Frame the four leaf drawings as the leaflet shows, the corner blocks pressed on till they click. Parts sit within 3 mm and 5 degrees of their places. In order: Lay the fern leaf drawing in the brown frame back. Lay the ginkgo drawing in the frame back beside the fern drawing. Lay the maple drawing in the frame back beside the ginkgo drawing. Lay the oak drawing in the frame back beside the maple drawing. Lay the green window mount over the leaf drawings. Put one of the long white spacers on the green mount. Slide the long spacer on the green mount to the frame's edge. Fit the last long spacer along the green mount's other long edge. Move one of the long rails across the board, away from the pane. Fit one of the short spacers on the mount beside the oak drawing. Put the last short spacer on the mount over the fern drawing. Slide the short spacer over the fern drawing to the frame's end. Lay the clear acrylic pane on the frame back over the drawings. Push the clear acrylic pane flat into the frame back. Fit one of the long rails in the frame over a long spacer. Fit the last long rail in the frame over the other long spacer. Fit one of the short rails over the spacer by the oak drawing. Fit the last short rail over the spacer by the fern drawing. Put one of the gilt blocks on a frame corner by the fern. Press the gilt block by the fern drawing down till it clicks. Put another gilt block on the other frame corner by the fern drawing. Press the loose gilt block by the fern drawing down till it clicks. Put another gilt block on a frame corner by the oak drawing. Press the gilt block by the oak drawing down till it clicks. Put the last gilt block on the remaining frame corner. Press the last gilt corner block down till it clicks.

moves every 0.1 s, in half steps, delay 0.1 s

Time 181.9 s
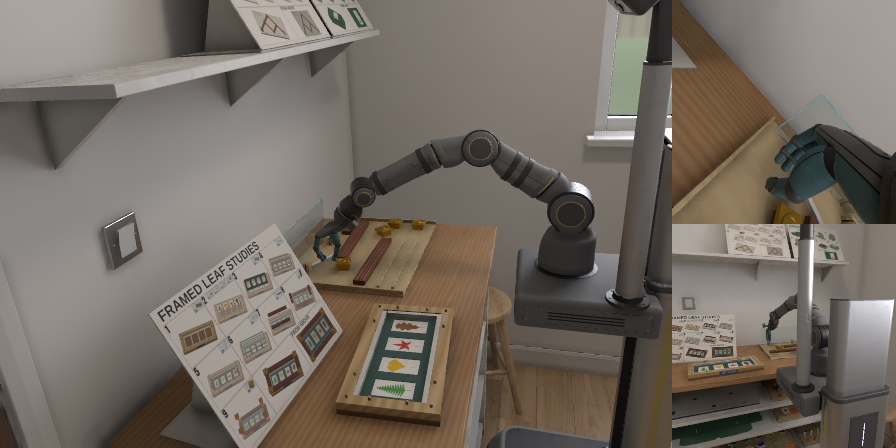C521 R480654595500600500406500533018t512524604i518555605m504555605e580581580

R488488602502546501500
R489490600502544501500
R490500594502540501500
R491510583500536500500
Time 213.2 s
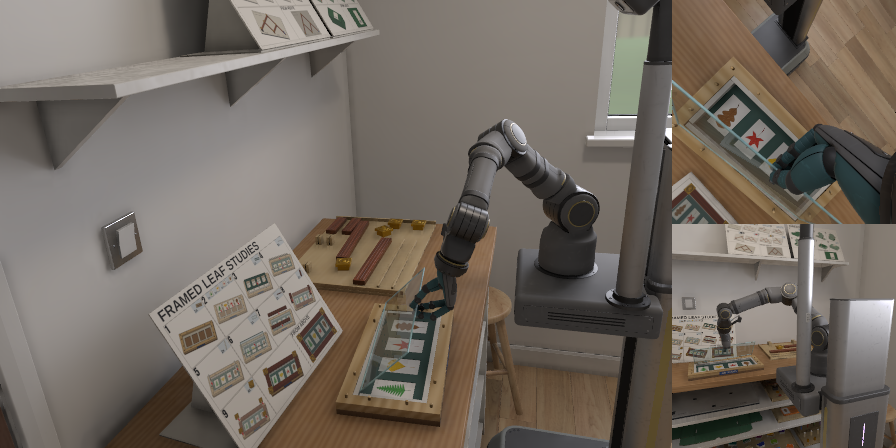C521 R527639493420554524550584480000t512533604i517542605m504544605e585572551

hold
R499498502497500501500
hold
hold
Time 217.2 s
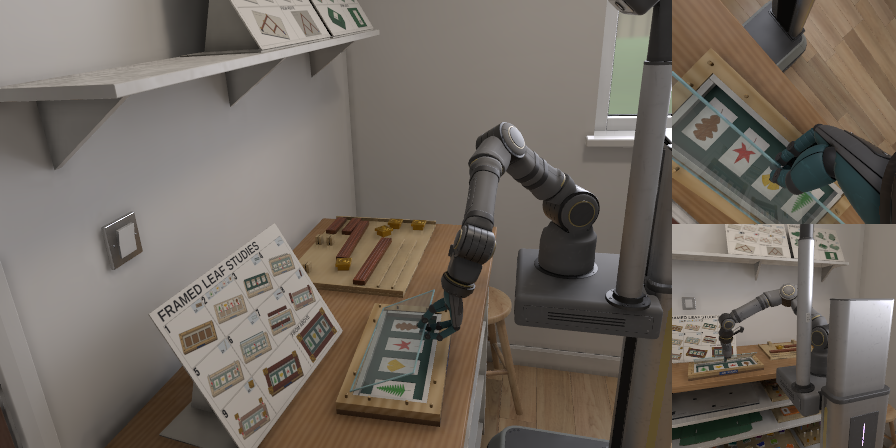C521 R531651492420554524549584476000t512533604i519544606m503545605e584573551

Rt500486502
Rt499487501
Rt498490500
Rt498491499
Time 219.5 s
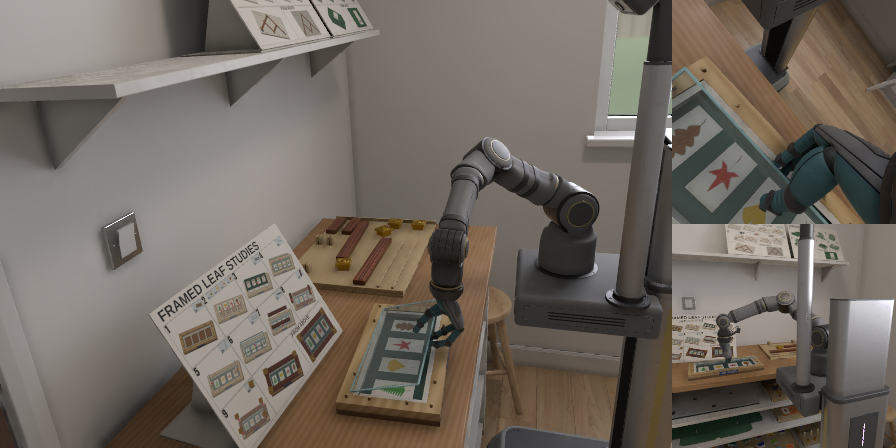C521 R534657491440578517575562479024t509508604i519543606m503545605e577583552

R502510501491500473500
R501508503491500473500
R501506503492500471500
R499506502492500471500
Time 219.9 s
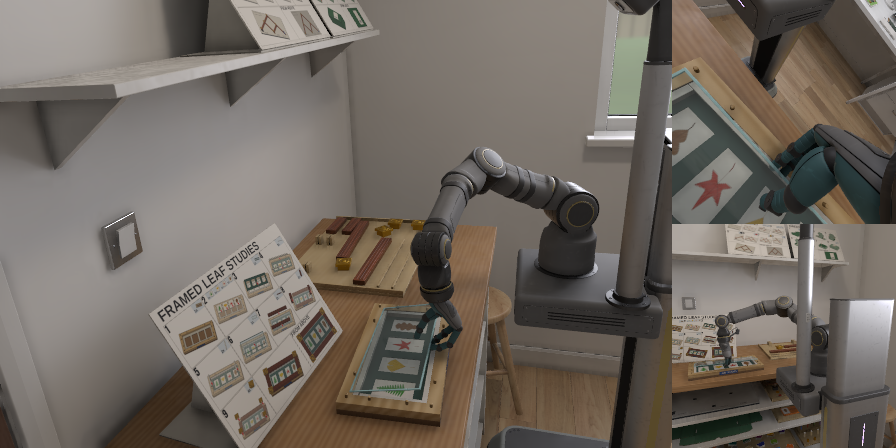C521 R535659491454588513584548477024t509508604i519543606m503545605e574588553

R502508501492500471500
R502510501491500473500
R509508500493500474500
R517504497494500477500
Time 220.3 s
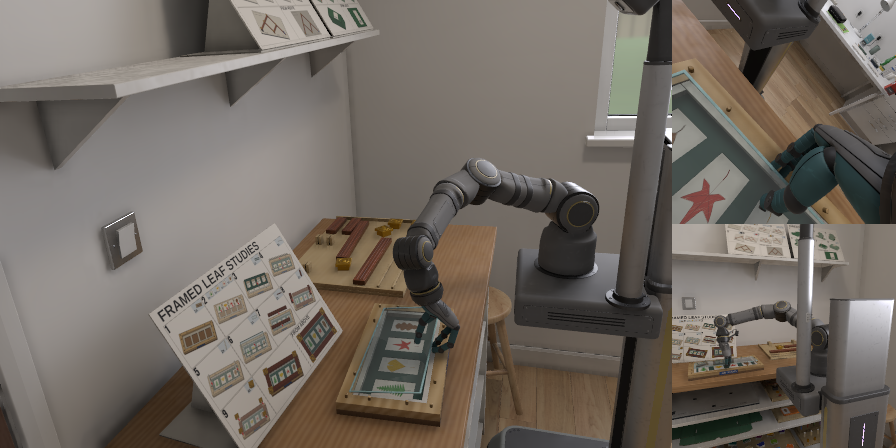C521 R535661490469595509591532475024t509508604i519543606m503545605e571594552

R521500495496500482500
R517500497t500499500
hold
hold
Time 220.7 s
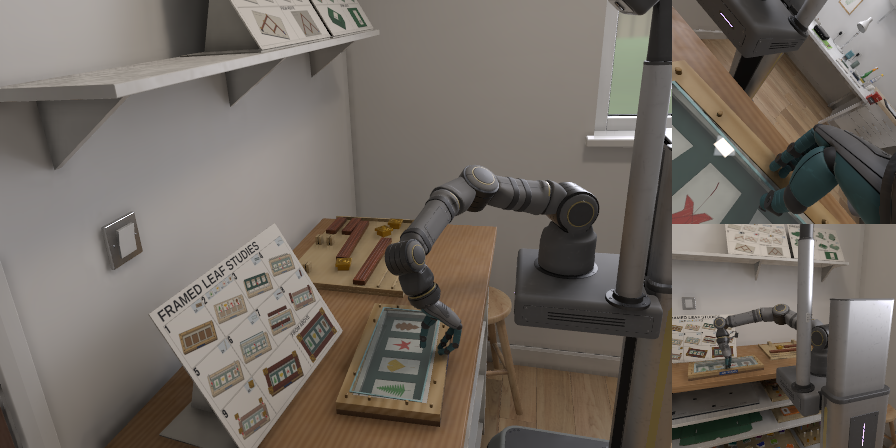C521 R538662489480598506594521474024t509508604i519543606m503545605e570597551

Rt500499500
R499498502
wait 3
R501484503e500500504
R501470503
R501462503
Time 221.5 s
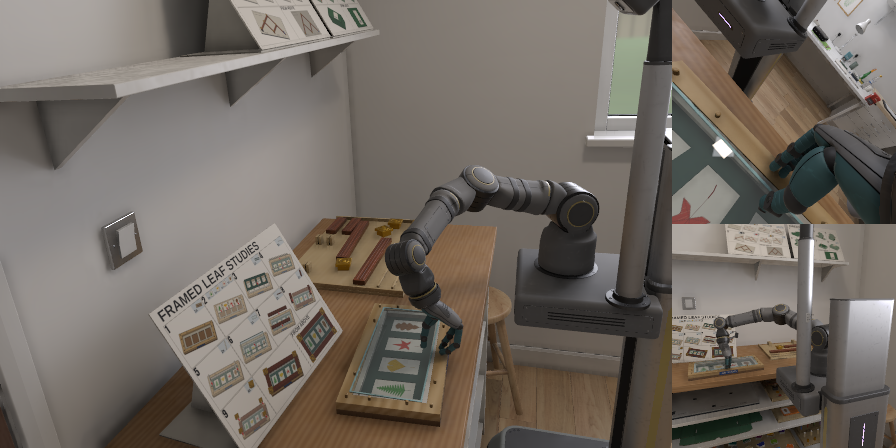C521 R539661489480598506594521474025t509507604i519543606m503545605e570597551

R500466500
R500478500
R502488501
hold
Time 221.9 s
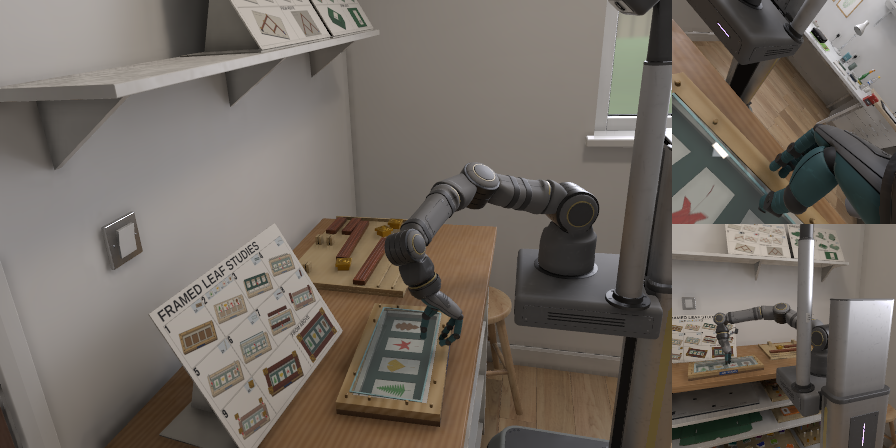C521 R539656489480598506594521474025t509507604i519543606m503545605e571596551

R501498503
hold
hold
Rt504501501i501505501
Rt525514500i503528503m499513504
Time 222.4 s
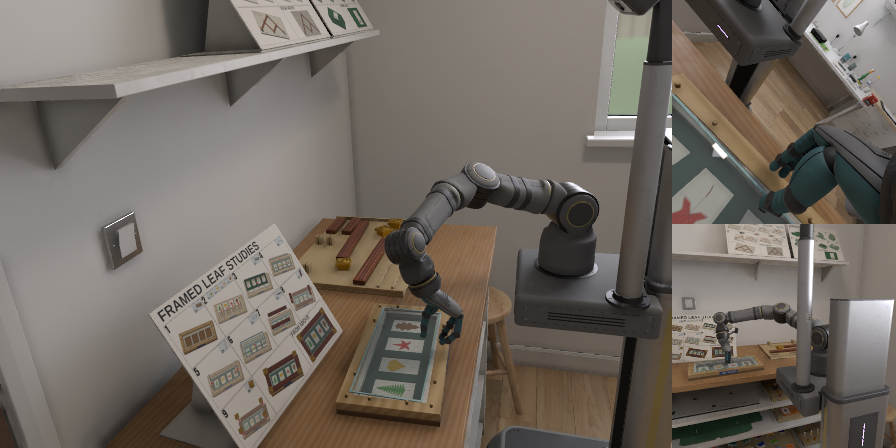C521 R539655489480598506594521474025t509506604i519543606m503545605e571596551

Rt544534491i504556494m499538505
Rt545552475i505568477m500565493
Rt522561463i501551473m501566479
Rt495553464i499526480m502545476
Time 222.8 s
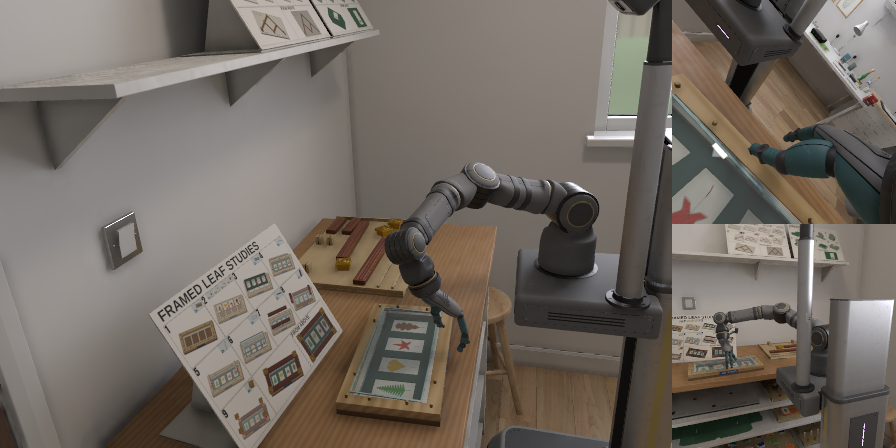C521 R539656489480598506594521474043t559545591i524604596m502596608e571596551

Rm501520484
Rt488512493i499503497m500507492
Rt493504499
R495496509500508500500
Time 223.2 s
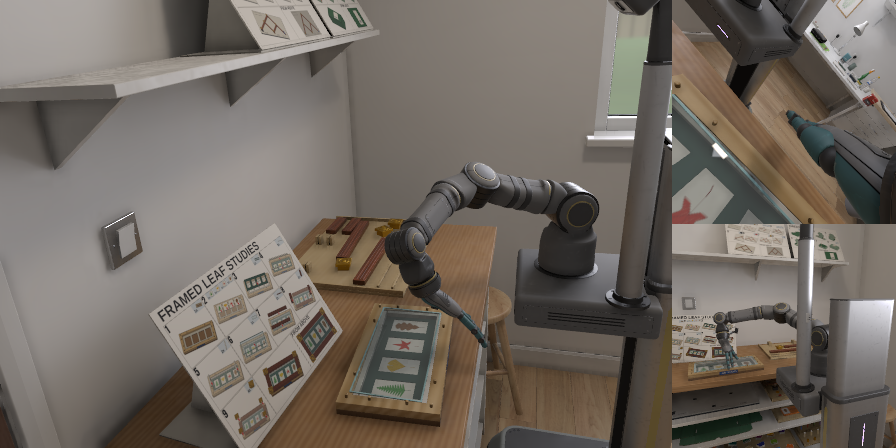C521 R539655489480598506594521474025t549586562i522620582m503628587e571596551

R486492520501520503500i500501498
R474486534503536504500
R463480546504550505500
R455476553506558505500i500501499
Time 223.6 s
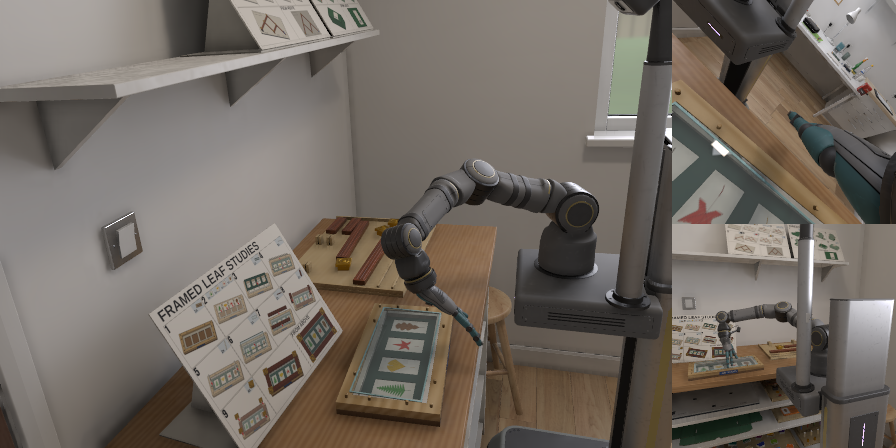C521 R536654493480597510590522462024t547587562i522620582m503628585e571594554

R449474559506564505500
R448472561505566507500
R448474561505568507500i500502498
R450474562507568508500
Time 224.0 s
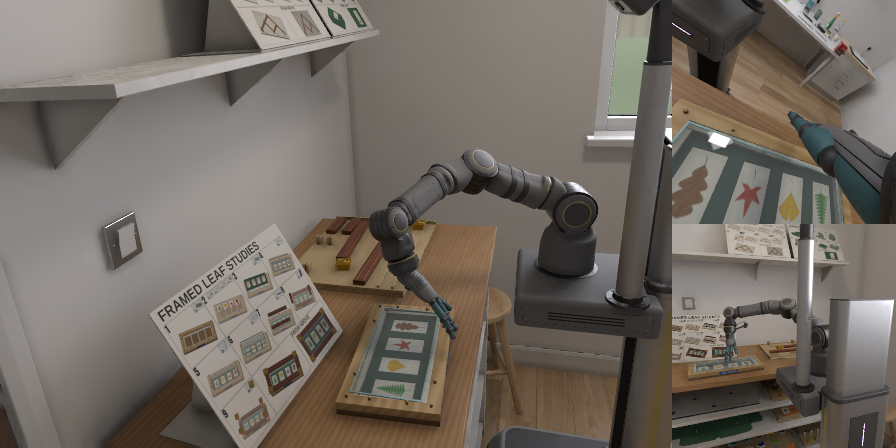C521 R528650502482596520570527433025t547587562i522621581m503628585e572590561

R448474561508568506500
R451480560506564505500
R454492555506558505500
R464508544504546506500
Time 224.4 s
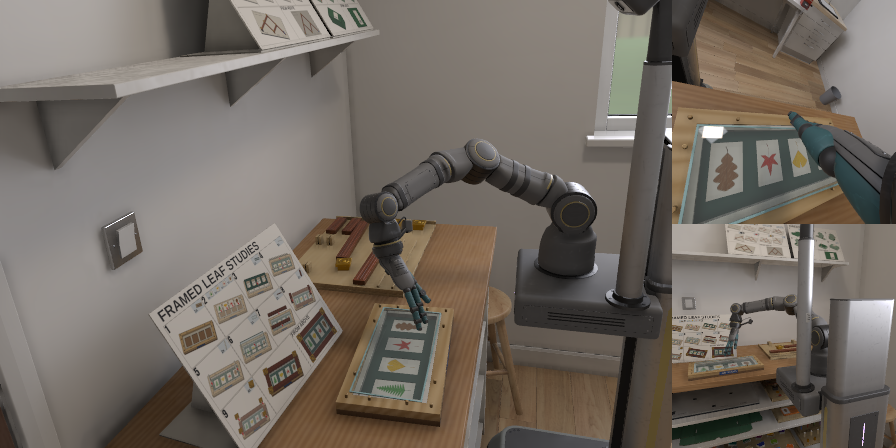C521 R519646512488595530538532413025t547588562i522621581m503628585e574586566

R479526528
R492530512
hold
hold
